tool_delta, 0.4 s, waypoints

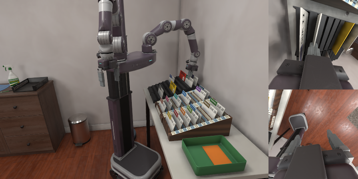R -145 277 834, 0 100 0, -64 0 -77, 94. L 488 484 1452, -18 98 -2, -98 -18 -6, 2. Base. Camera 671, -2 37 93, 100 5 0

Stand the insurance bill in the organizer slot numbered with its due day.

R500500500500500500500 L499499485500500500498 B500500500
